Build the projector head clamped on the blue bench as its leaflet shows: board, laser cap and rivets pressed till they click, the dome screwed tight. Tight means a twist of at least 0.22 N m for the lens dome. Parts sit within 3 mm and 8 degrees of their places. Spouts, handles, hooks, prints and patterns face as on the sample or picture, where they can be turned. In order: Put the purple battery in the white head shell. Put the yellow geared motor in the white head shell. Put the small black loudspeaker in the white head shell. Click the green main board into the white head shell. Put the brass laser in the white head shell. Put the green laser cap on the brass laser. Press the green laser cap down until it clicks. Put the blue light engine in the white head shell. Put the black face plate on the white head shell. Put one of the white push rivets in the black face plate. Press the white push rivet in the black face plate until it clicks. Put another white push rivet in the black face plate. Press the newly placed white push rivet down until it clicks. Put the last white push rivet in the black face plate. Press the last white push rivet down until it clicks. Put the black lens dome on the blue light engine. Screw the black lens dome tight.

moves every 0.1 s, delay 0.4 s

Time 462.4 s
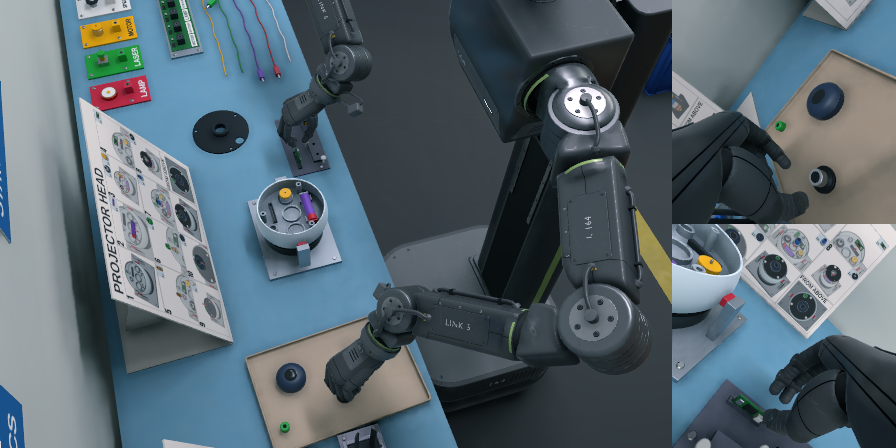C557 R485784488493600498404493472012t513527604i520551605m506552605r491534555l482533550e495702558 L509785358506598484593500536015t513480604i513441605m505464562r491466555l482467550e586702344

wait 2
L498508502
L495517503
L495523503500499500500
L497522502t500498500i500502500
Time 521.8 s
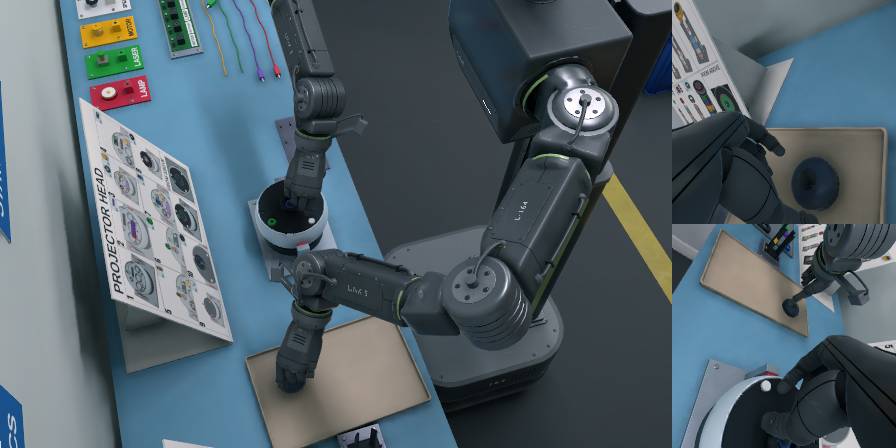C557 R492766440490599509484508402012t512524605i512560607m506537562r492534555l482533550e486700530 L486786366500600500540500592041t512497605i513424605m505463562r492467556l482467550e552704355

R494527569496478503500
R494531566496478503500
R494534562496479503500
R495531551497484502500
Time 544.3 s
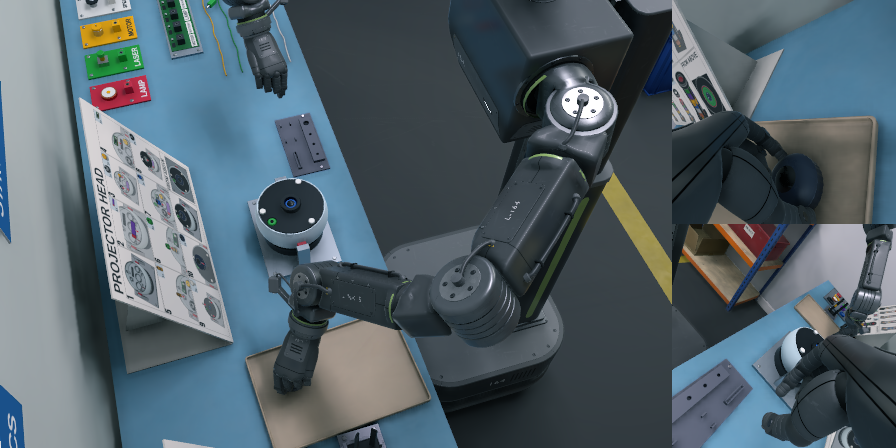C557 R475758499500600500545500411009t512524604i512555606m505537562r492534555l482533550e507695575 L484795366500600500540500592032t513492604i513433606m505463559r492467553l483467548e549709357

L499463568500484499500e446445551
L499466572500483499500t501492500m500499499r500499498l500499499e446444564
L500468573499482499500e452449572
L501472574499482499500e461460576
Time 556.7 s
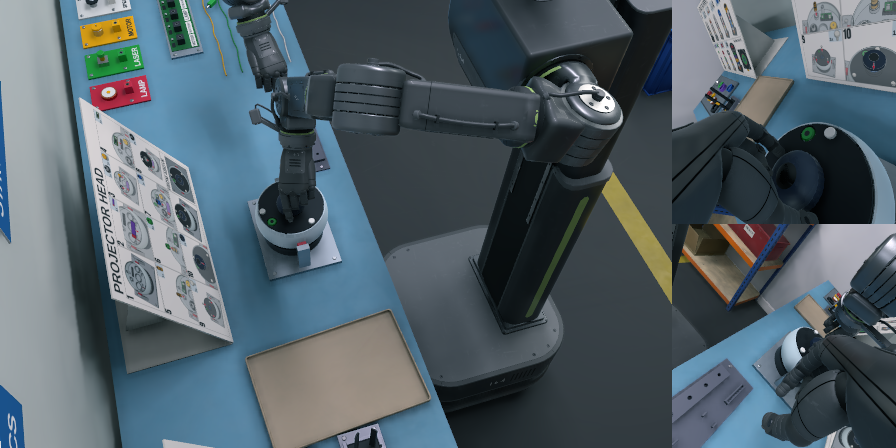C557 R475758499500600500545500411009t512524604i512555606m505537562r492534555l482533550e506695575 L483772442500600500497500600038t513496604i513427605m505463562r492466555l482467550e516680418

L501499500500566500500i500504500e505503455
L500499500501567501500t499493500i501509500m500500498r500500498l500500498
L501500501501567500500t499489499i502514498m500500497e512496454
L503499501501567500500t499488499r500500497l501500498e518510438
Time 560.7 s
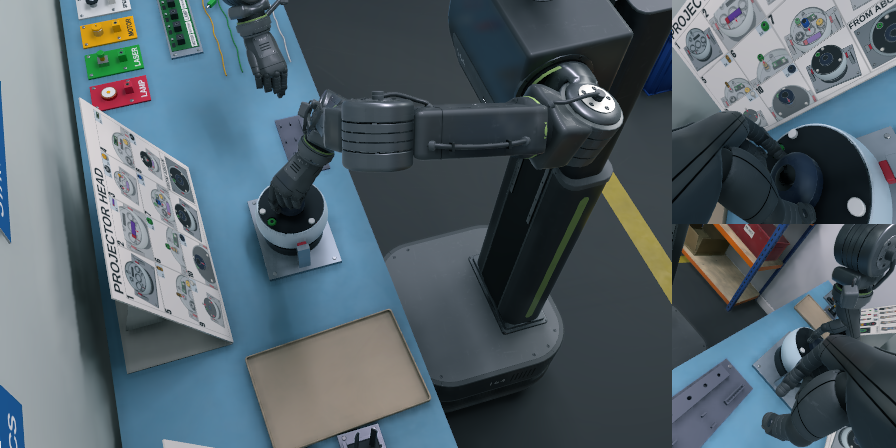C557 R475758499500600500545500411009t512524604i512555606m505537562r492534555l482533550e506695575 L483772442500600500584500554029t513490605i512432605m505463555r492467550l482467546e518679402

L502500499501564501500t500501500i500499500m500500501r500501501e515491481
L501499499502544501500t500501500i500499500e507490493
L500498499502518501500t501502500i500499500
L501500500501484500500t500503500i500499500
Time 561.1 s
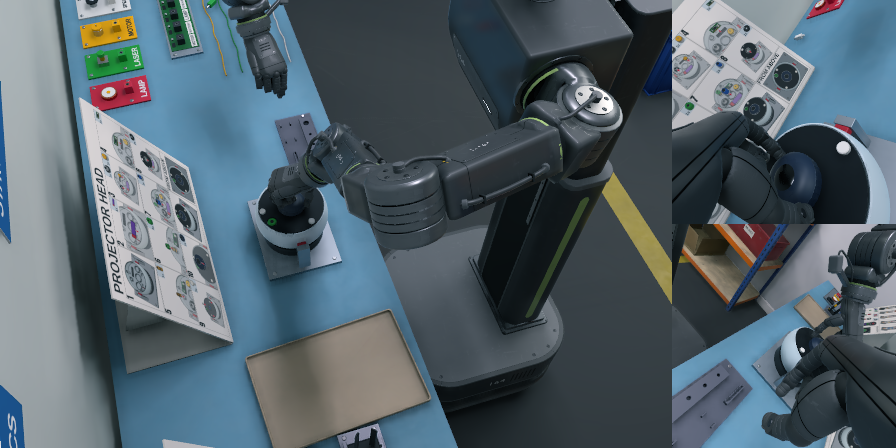C557 R475758499500600500545500411009t512524604i512555606m505537562r492534555l482533550e507695575 L483772442501600499596499474029t512489605i512431605m505463554r492466549l482466544e527686380

L501500499500457500500t500506500i500495500m500500501r500500501l500500501e504541489
L501499498500440501500t500506500i501496500m500500504r500500503
L500498498500433501500t500504500i501497500m500500505e484529520
L500498500500432501500m500500505l501500501e472507539
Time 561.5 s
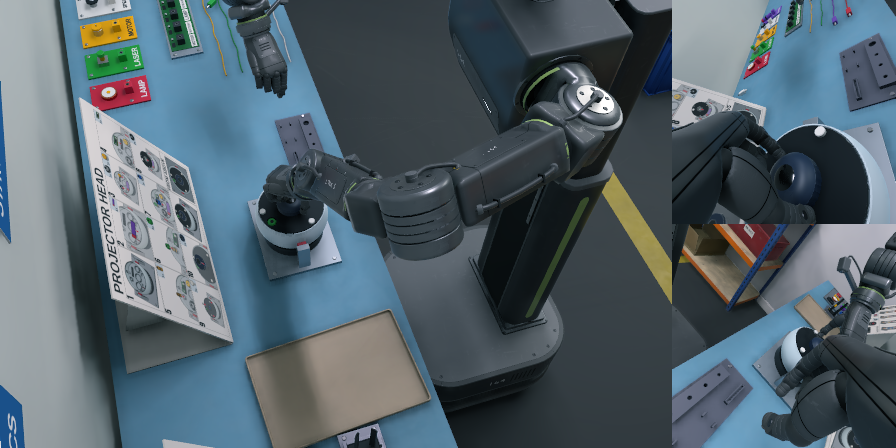C557 R475758499500600500545500411009t512524604i512555606m505537562r492534555l482533550e507695575 L483772442500600500575500434033t513491605i512429605m505463555r492467550l482467545e531684374

Re499499498 L500499501499432501500m500500504r500500502l501500501e465484556
L500499501499432501500e465466569
L501498500498432501500l500500501e471457577
L501497499498432501500r500500501l500500501e479460579
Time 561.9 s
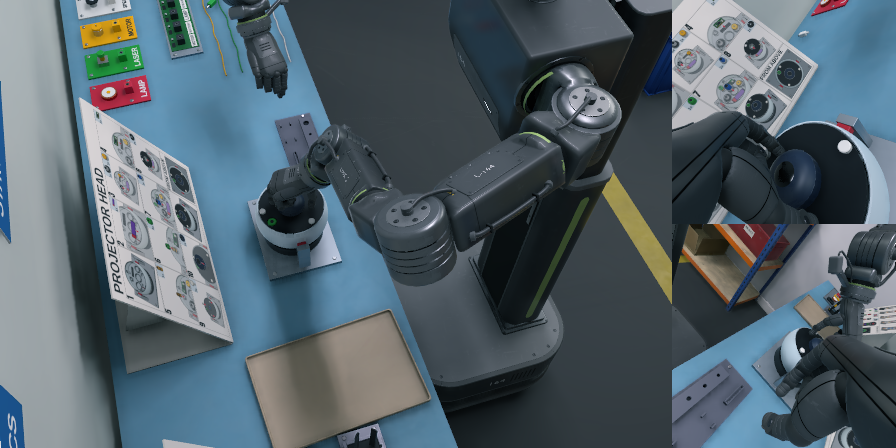C557 R475757499500600500545500411009t512524604i512555606m505537562r492534555l482533550e507695575 L483773442502600501600498498040t512497605i512425605m505463559r492467552l481467546e530697374

L501497498498432501500l500500501e487471573
L500497499498432500500r500499501l500500501e493482565
L500498499499436500500t500498500i500503500r500499501l500500502e497490554
L500497501500456501500t500493500i500505500
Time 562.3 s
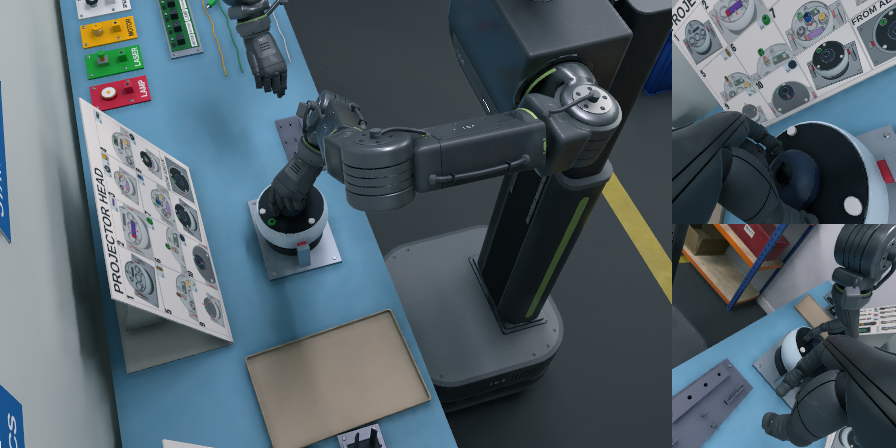C557 R475758499500600500545500411009t512524604i512555606m505537562r492534555l482533550e506695575 L483773442501600501570498572041t513497605i513425605m505463562r492467554l482467547e519689395

L500498501500482501500t500490500i500505500
L501499499499516500500t500497500i500505500e501499493
L502500498500543500500t500498500i500505500e501502474
L502499499500560500500e502507458
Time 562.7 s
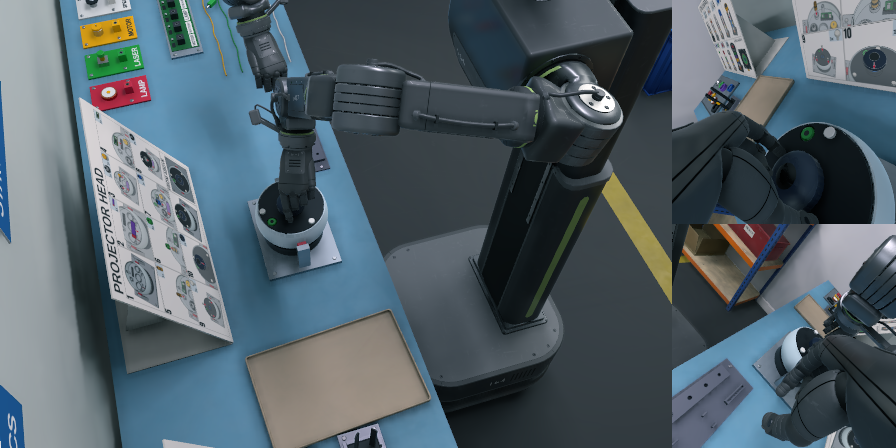C557 R475758499500600500545500411009t512524604i512555606m505537562r492534555l482533550e506695575 L483773442500600500497500600039t513496605i513426605m505463562r492466555l482467549e516680418

L501499500500565500500t500488499i501510499m500500498r500500498l501500499e505503454
L501499500500567501500t500481498i502517498m500500497l501500498
L502500500501567500500t500480497i502518497r500500497e512497455
L502499501501567500500t500478496i502520496m500500497l500500498e518510438
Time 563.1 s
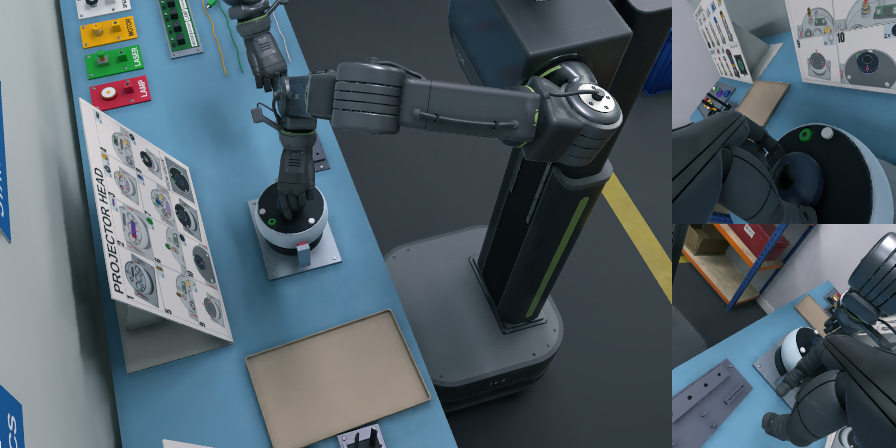C557 R475758499500600500545500411009t512524604i512555606m505537562r492534555l482533550e506695575 L483772442500600500519500598033t513492605i512431605m505463562r492466555l482467550e516680418

L502499500501567500500m500500497r500500498l500500498e524523430
L502499499501567501500i502521496r500500498e529525432
L502499499501568501500t501485498i502517498e529516446
L502500499500568501500t501495500i501505500m500500501r500500501e524504463
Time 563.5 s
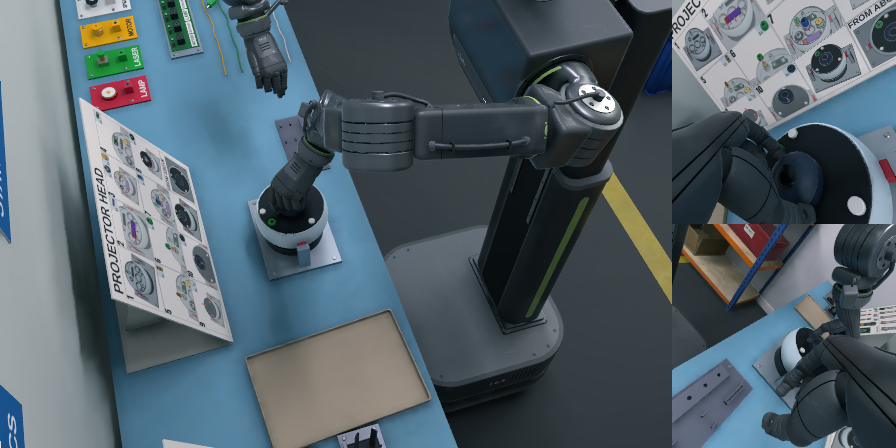C557 R475758499500600500545500411009t512524604i512555606m505537562r492534555l482533550e506695575 L483773442501600500585499553030t513490605i513432605m505463559r492466553l483467548e518679402

L502500499501564501500t500501500i500499500l500500501e514491483
L501499499501544501500t500502500i500499500e507490493
L500498500502518501500t500503500i500499500
L501499500501484500500t500503500
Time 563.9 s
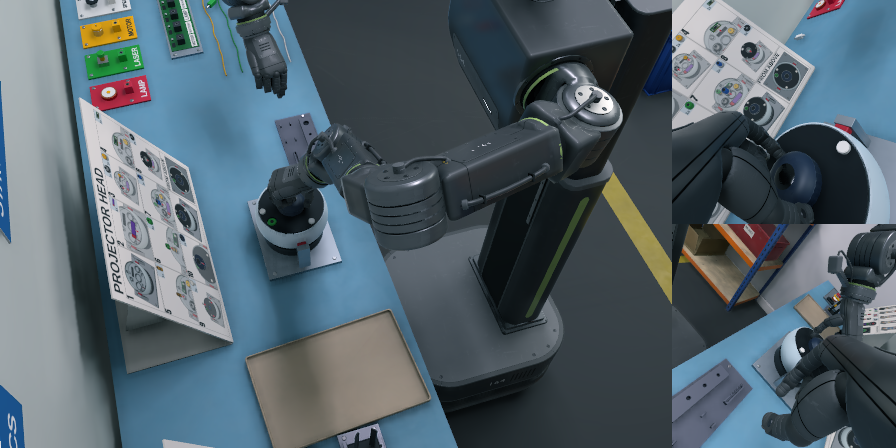C557 R475758499500600500545500411009t512524604i512555606m505537562r492534555l482533550e507695575 L483773442501600499596499474029t512489605i512431605m505463557r492466551l482467546e527686379

L501500500500457500500t500506500i501495500m500500501e503540490
L500499498500440500500i501496500m500500503r500500502l500500501
L499498499500433501500m500500503e484528519
L500499500500432501500m500500503l500500501e473508537
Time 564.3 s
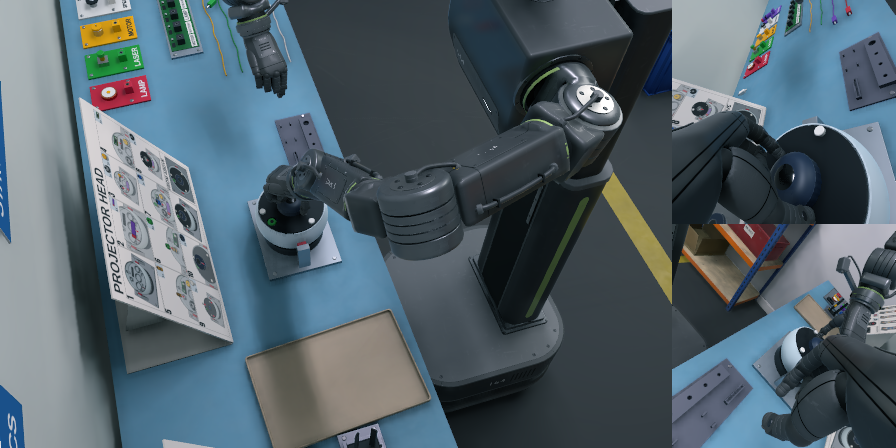C557 R475758499500600500545500411009t512524604i512555606m505537562r492534555l482533550e507695575 L483772442500600500575500434033t512492605i512428605m505463558r492466552l482467547e531684374

Re499501498 L501499501500432501500t501500500r500500501l500500501e466486555
L501499501499432501500r500500501l500500501e465468570
L501498500498432501500m500500501l500500501e470459579
L501498499497432501500e479460579
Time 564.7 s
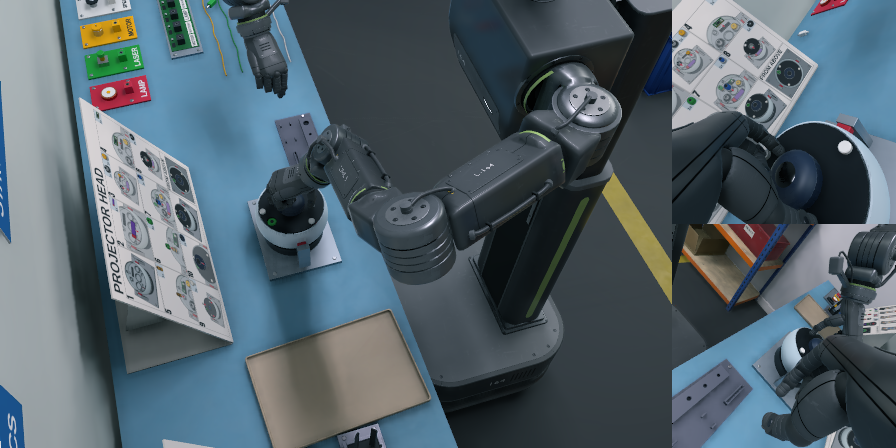C557 R475758499500600500545500411009t512524604i512555606m505537562r492534555l482533550e507695575 L483773442502600500600498498040t512497605i513424605m505463561r492466554l482467548e530697374

L500497498498432501500t500498500i500504500l501500501e487471573
L500497498498432501500t500493500i500506500e494480564
L500497499499436501500t500491500i500506500e497490553
L500497501500455501500t500497500i500506500e499496536
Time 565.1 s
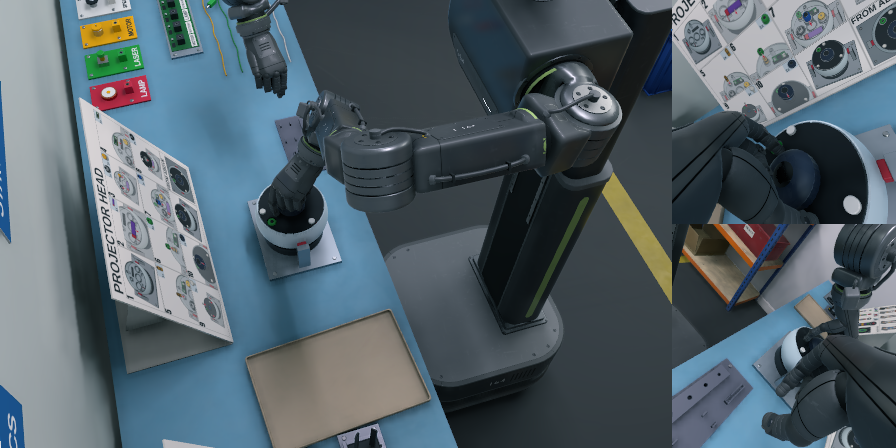C557 R475758499500600500545500411009t512524604i512555606m505537562r492534555l482533550e506695575 L483773443501600501570498572040t513497605i513424605m505463562r492466555l482467549e519689395

Lt500501500i500502500
L500498500500493500500t501496500i500507500m500500499l500500499
Lt501488499i501514499m500500497r500500498l500500498
Lt502481498i502520497
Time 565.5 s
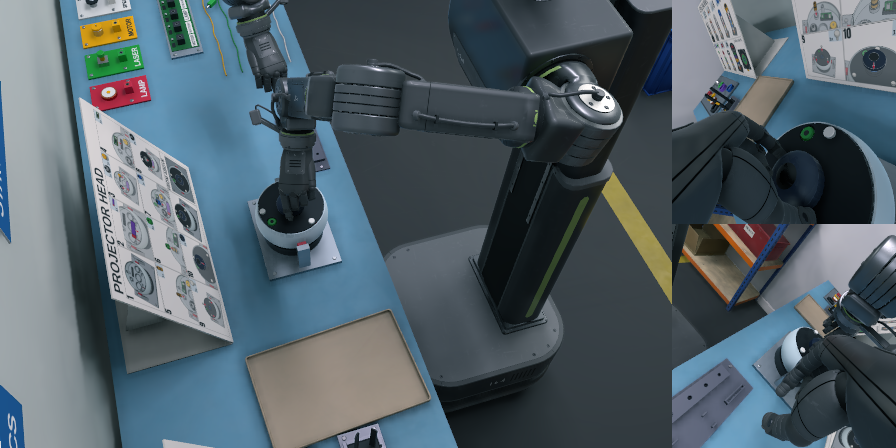C557 R475758499500600500545500411009t512524604i512555606m505537562r492534555l482533550e506695575 L483773442500600500497500600032t512491605i513430605m505463562r492466555l483467550e516680418

L502499500500503500500m500500497r500500497l500500498
L502500499500522500500t502480497i502522496m500500497l500500498e500501486
L502500498500545500500t501481497r500500498e500504470
L502500499500560500500m500500497r500500498l500500498e502507456
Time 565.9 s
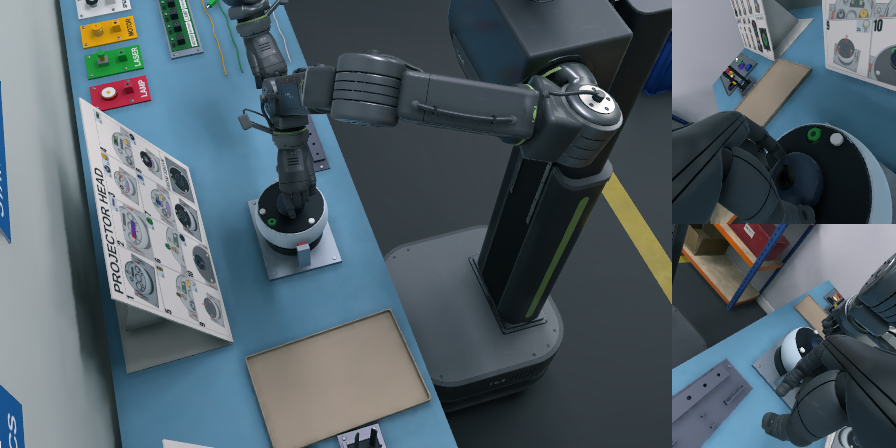C557 R475758499500600500545500411009t512524604i512555606m505537562r492534555l482533550e506695575 L483773442500600500486500599030t512490605i513432605m505463561r492466554l482467549e516680422

L501499500500566501500r500500498e505503455
L501499500500567501500
L502499501501567500500m500500498r500500498l500499498e512496454
L502500501501567500500e518509438
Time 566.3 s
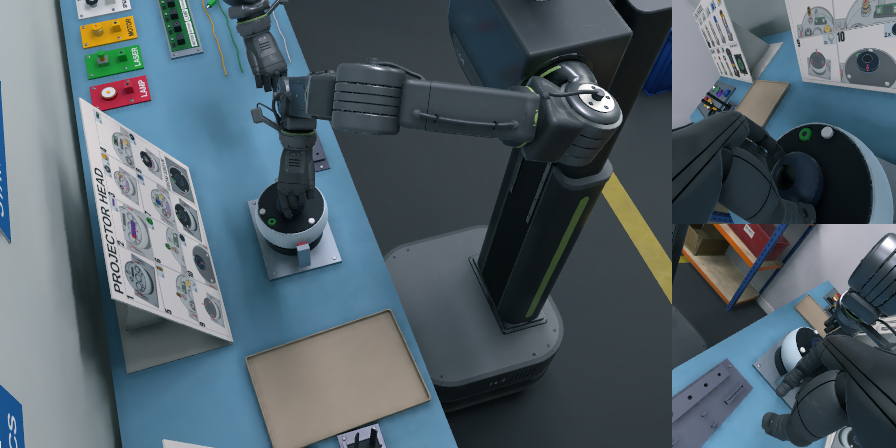C557 R475758499500600500545500411009t512524604i512555606m505537562r492534555l482533550e507695575 L483773442501600500519500598029t514490605i513433605m505463557r492467552l482467547e516680418

L502500500501567500500e524523430
L502499499501567501500t500481497m500499498r500499499l500499499e529525433
L503499499500568501500t500486498i502516498m500499499e529516446
L503500499500568501500t500495500i500505500m500500501r499500500e524504462
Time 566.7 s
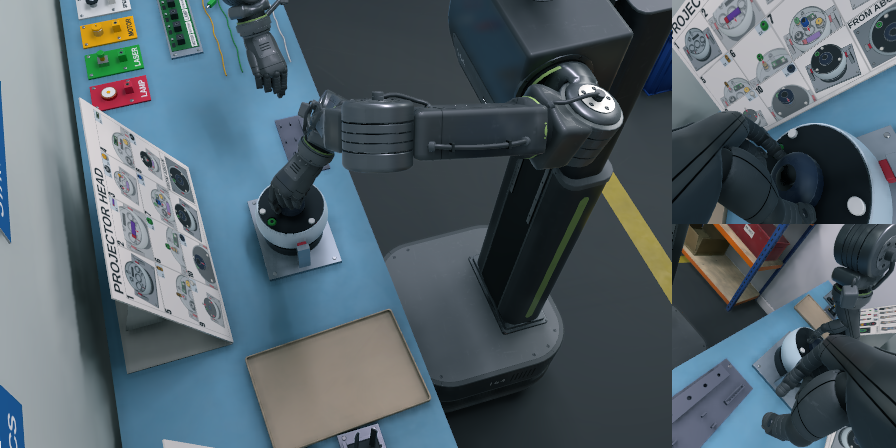C557 R475758499500600500545500411009t512524604i512555606m505537562r492534555l482533550e506695575 L483773442501600500585499553029t513490605i512432605m505463555r492467549l482466545e518679402

L503500499501564500500t500501500i500499500m500501501r500501501l500501501e513491484
L501499499502544501500t500502500e507490493
L500499500502518501500t501503500i501500500
L501500500501484500500t500503500i501499500
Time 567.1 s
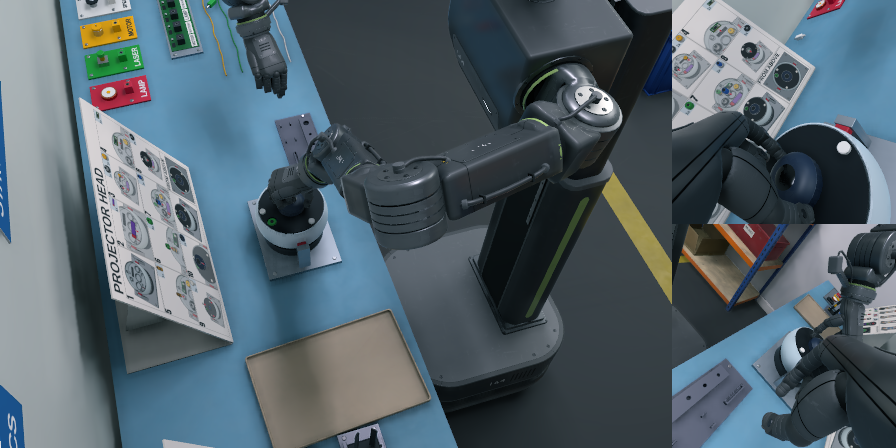C557 R475758499500600500545500411009t512524604i512555606m505537562r492534555l482533550e507695575 L483773442501600499596499474030t512489605i512432605m505462553r492466548l482465543e527686380

L501500499500457500500t500506500i501495500m500500501r500500501e504543489
Re499499499 L501499498500440501500m500500504r500500502l501501502e497544500
L500498498500433501500m500500505r500499504l501502502e484529520
L500498500500432501500t500501500i500499500m500500505l500501504e472507539
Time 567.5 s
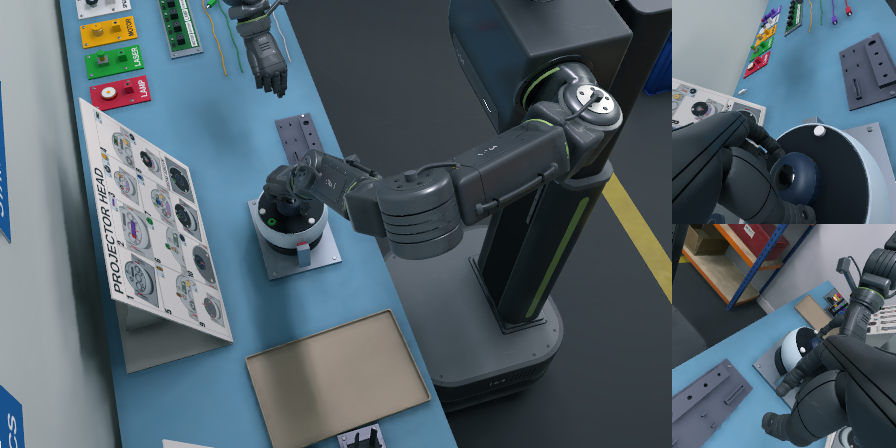C557 R475758499500600500545500411009t512524604i512555606m505537562r492534555l482533550e507695575 L483773442500600500575500434033t513492605i512429605m505463554r492467549l482466544e531684375

Re499501499 L500499501500432501500m500500504r500500503l500500503e466486555
L500499501499433501500m500500503e465467570
L501499500498432501500m500500502r500500502l500500501e470459579
L501498499498432501500l500500501e479461579
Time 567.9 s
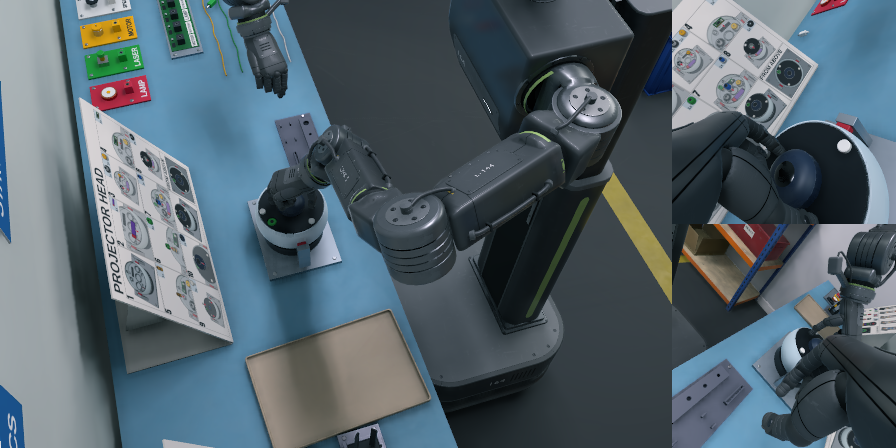C557 R475758499500600500545500411009t512524604i512555606m505537562r492534555l482533550e507695575 L483773442502600500600498498040t512497605i513425605m505463558r492467552l482468546e530697374

L501497498498432500500l500500501e487471574
L501497498498432500500e494480564
L500497499499436500500t500499500i500503500e497490553
L500498501499455501500t500493500i500505500
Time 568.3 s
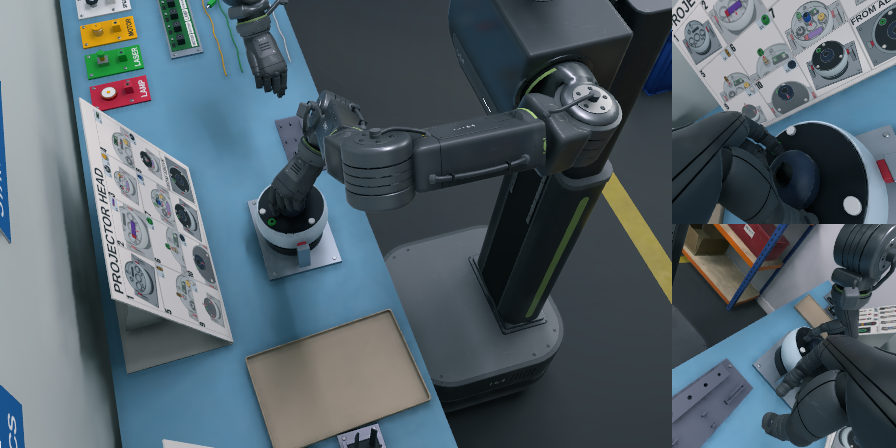C557 R475758499500600500545500411009t512524604i512555606m505537562r492534555l482533550e507695575 L483773443501600501570498572040t513497605i513424605m505463562r492467555l482467549e519689395

L500498501500482501500t500491500
L501499499500516500500t500497500i500505500e500500493
L501499498500543500500t500502500i500505500e501501474
L502499499500559500500t500498500e503505457
